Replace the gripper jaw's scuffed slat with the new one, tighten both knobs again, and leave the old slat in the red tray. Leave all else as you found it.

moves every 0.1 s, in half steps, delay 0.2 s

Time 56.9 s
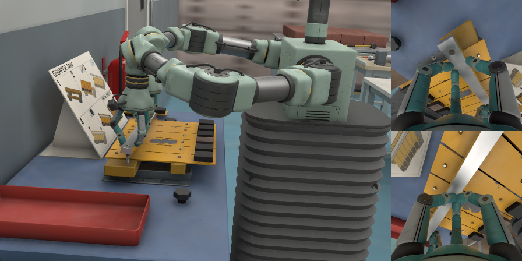C517 R465599587495600500600505496000t500492641i505503639m494503639e500543651 L463600541496600500400496505022t500528647i509489643m489489643e513553490

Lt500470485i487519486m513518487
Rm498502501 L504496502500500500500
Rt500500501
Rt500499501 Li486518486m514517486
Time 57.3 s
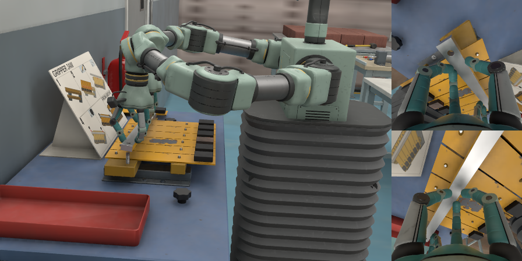C517 R465599587495600500600505496022t500481646i516509646m483509646e500542650 L463599541496600500400496505020t500526646i505487641m494487641e513552491

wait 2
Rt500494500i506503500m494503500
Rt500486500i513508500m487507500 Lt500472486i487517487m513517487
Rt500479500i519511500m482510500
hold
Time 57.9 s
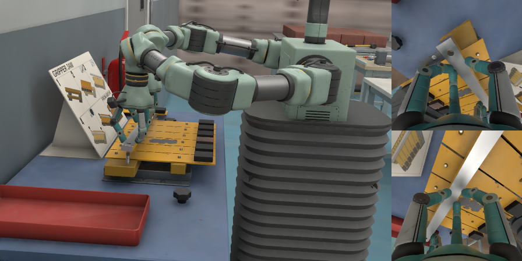C517 R465599587495600500600505496026t500479647i518510646m482511647e500542650 L463599541496600500400496505020t500526646i505487641m494487641e513552491

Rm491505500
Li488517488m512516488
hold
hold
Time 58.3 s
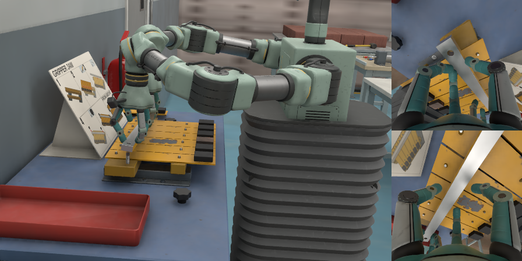C517 R465599587495600500600505496066t500459647i535520646m465520647e500542650 L463599541496600500400496505020t500526646i505487641m494487641e513552491

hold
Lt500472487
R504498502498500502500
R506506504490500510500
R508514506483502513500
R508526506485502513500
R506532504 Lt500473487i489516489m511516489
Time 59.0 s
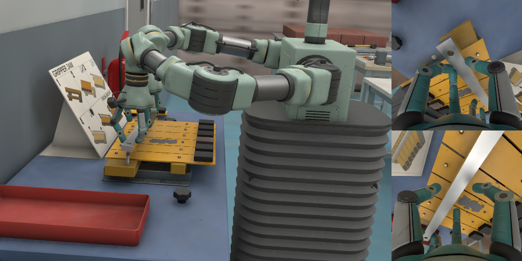C517 R465599587492600498600508496068t500458647i537521646m464521647e500542652 L463599541496600500400496505020t500526646i505487641m494487641e513552491

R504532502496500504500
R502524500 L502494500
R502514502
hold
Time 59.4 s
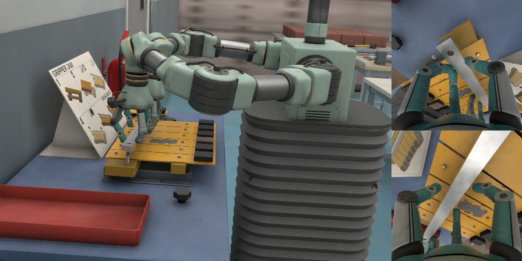C517 R465605588488599493599512494068t500458647i537521646m464521647e499548657 L463599541496600500400496505020t500526646i505487641m494487641e513552491

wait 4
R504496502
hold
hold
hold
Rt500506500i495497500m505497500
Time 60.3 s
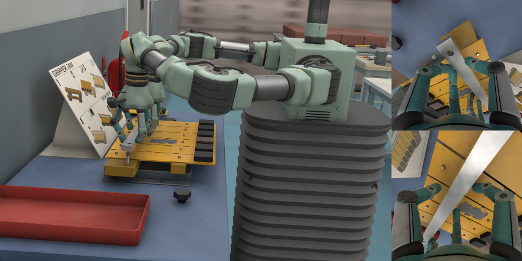C517 R465606588488599492599512495068t500458647i537521646m464521647e499549658 L463599541496600500400496505020t500526646i505487641m494487641e513552491

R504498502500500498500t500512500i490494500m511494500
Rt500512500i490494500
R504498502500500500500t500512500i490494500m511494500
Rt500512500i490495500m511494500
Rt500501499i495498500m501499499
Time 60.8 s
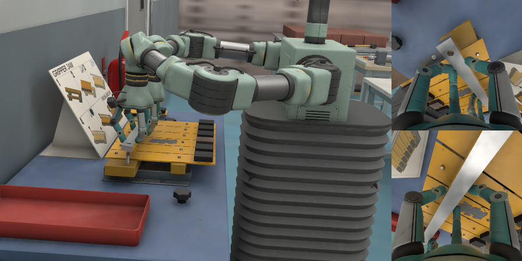C517 R465606588488599492599511494044t500470647i527515646m474515647e499549658 L463599541496600500400496505021t500526646i505487641m494487641e513552491

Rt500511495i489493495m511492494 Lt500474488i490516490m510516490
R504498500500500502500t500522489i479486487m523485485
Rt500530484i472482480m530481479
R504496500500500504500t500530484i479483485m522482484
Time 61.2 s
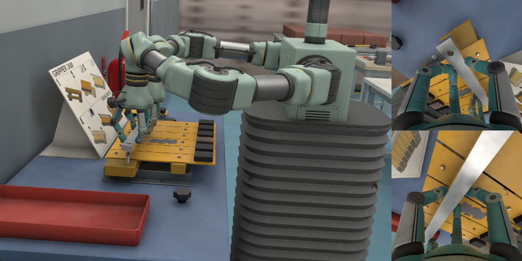C517 R465606588488599492599512495034t500471647i519513645m481513645e499549658 L463599541496600500400496505021t500526646i505487641m494487641e513552491

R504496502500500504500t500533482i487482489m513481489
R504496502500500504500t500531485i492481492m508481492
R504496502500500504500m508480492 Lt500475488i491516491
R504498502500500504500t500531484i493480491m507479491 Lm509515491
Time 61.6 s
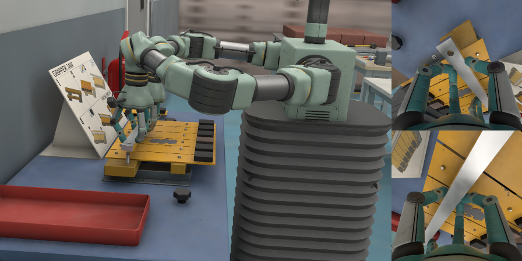C517 R465606588486599492599514494021t500472646i507512640m494512640e499549658 L463599541496600500400496505021t500526647i505487641m494487641e513552491

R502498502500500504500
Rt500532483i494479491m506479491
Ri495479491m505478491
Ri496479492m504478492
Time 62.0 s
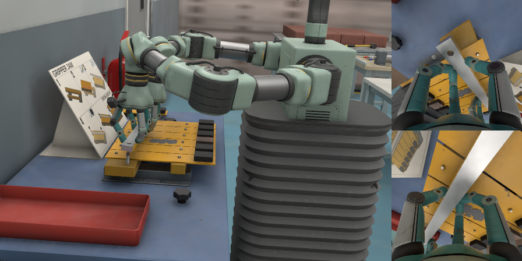C517 R465606588484598492599516494021t500472646i507511641m494511641e499549659 L463599541496600500400496505021t500526647i505487641m494487641e513552491

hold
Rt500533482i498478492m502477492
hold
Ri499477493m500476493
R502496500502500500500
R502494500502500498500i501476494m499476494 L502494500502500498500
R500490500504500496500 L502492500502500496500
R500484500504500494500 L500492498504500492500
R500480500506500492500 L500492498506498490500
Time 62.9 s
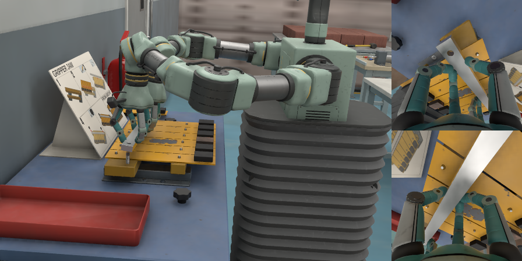C517 R465606588484599493599515494021t500471647i508511641m493511641e499549658 L463599541496600500400496505021t500526647i505487641m494487641e513552491

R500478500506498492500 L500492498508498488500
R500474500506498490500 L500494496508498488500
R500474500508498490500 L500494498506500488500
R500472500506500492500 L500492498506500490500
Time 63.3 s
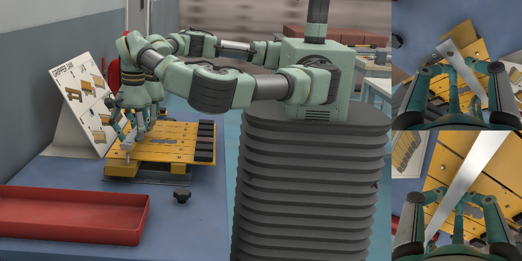C517 R465605588489599496599511495021t500471647i509511642m493511642e499547655 L462599541501600503400501505021t500526646i505487641m494487641e513552491

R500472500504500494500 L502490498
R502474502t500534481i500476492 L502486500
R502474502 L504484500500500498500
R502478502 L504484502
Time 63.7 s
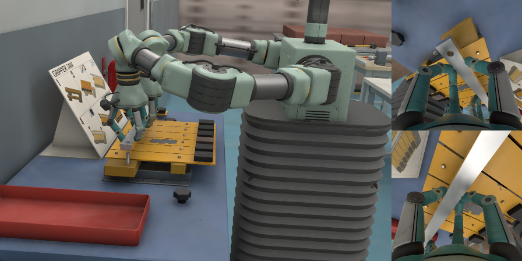C517 R465602588495600500600505495021t500471647i509510642m493510642e499544651 L462598541506600507400506505021t500526646i505487641m494487641e512551492

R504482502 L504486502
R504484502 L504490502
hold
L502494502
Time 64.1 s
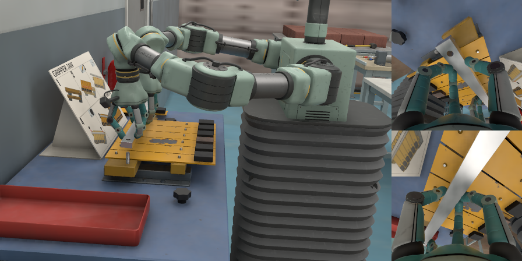C517 R465599587495600500600505496021t500470647i509510642m493510642e500542651 L462596541507599507400507505021t500526646i505486641m494487641e512550492

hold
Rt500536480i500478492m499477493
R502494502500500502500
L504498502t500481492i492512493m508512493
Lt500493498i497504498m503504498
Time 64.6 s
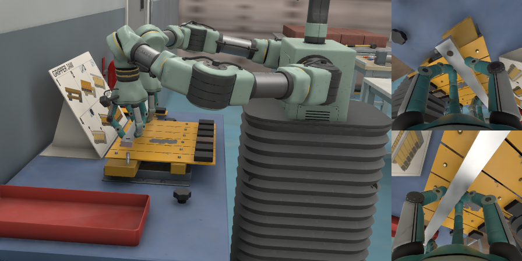C517 R465599587495600500600505496021t500470647i509510642m493510642e500541651 L462595541507599507400507505021t500526646i505486641m494487641e512549492

R504492502 Lt500501500i501500500m499500500
Lt500502500i502499500m498499500
Lt500503500i503499500m497499500
Lt500504500i504498500m497498500
Lt500512500i518494503m483495503
Lt500511500i522495504m479495504
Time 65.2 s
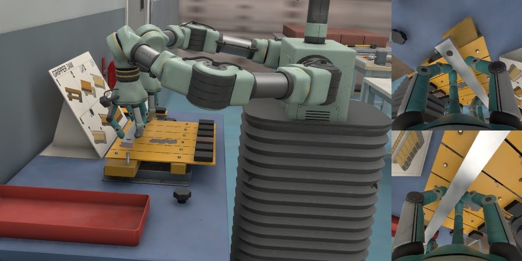C517 R465598587495600500600505496021t500470647i509510642m493510642e500541651 L462595541507599507400507505025t500528647i507485642m492485642e512549492

Lt500506500i519497504m481496504
Li512499502m488498502
hold
Li503500501
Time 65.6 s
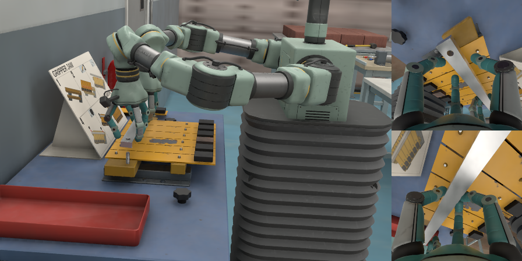C517 R465598587495600500600505496021t500470647i509510642m493510642e500541651 L462596541507599507400507505054t500539647i527481645m473481646e512549492

L504492502t500503500i505498500m495498500
L504472502t500512500i512494500m489494500
R504494502 L504448502500498500500t500520500i518490500m482490500
L510422504500488500500t500522500i519489500m481489500
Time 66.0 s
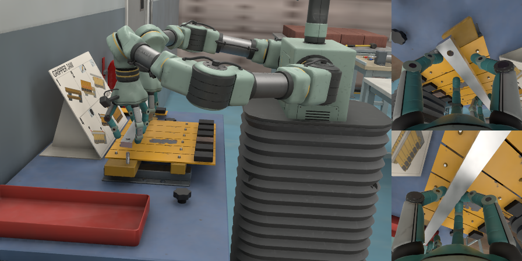C517 R465598587495600500600505496021t500470647i509510642m493510642e500541651 L462595541507599507400507505062t500539647i533480647m467480646e512549492

R504494506 L522412507498476500500
R505492522 L540430510496450498500i507496500
R506490542500500500500 L558458512494428498500m497499500
R509486568 L569484515494412496500
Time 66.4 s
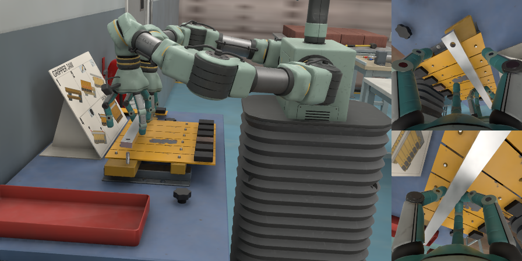C517 R465598587495600500600505496021t500470647i509510642m493510642e500541651 L463586541507599508400507500107t500563647i553469647m447469647e512542493

R512484591 L573498517494404496500
R523482611500500498500 L573502517494402496500
R535478624 L573506517492402496500
R551476628 L575504517492402496500
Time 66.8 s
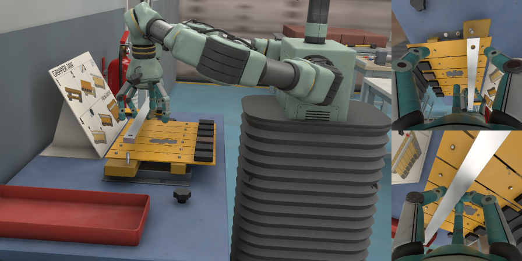C517 R466597598495600500600505496021t500470647i509510642m493510642e500540664 L474581543505600507413508451113t500565647i556468647m444468647e519533487

R563472627500500498500 L575506515492402496500
R575472619 L573504517494402496500
R581472614e549498620 L571506519494402496500
R585472610500500498500e555498614 L563506525494402496500
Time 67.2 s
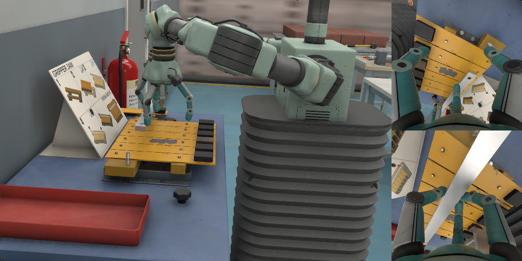C517 R472595616496600500600504496021t500470647i509510642m493510642e504538681 L484582546503600505447506416113t500565647i556468647m444468647e523528485

R587472612 L559508532494402496500
R587472612500500496500 L550508542496402498500
R589470610 L542508548496404498500
R589470610 L534508555496402500500
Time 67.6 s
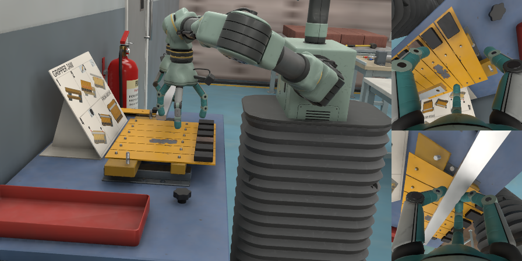C517 R487591637497600500600503496021t500470647i509510642m493510642e516537705 L496584550503600504506503400113t500565647i556468647m444468647e527520486

R590470608500500498500 L527510561496402500500
R586472608500500498500 L523510567498402500500
R582474604 L521512569498402500500
R574476591500500498500 L519510569498402500500
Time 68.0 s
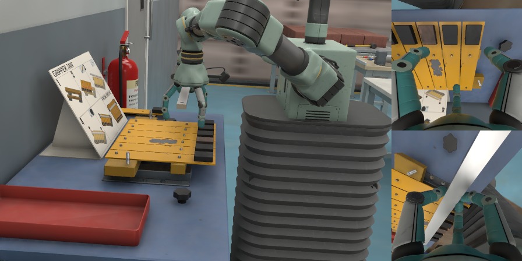C517 R499587653498600500600502496021t500470647i509510642m493510642e527537718 L500586558501600502552501415113t500565647i556468647m444468647e525514492

R565478577 L519514569498402500500
R550482556500500498500 L519524567498406500500
R536484540 L517542561498414502500
R519488521 L512564543498438500500
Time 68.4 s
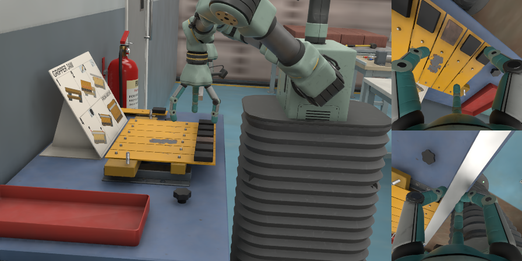C517 R512584669499600499600501496021t500470647i509510642m493510642e543537731 L503588569500600501589500455113t500565647i556468647m444468647e522504505

R510490508 L507582522500462500500
L504580506
L504568498
L504548496
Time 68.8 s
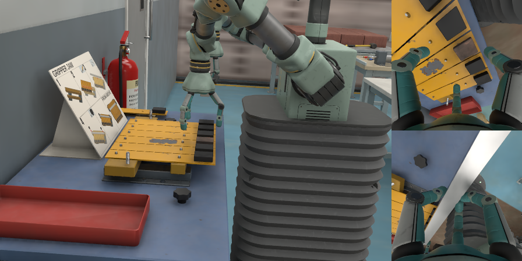C517 R516583675500600499600500496021t500470647i509510642m493510642e550538735 L505597578500600499600500493113t500565647i556468647m444468647e517501519

R504494498 L504534498e476532503
Le484524499
L502508498
hold
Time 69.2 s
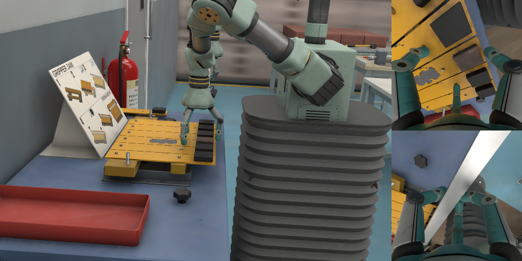C517 R516583675500600499600500496021t500470647i509510642m493510642e550538735 L505607578500600500600500496113t500565647i556468647m444468647e513506521

hold
hold
hold
hold
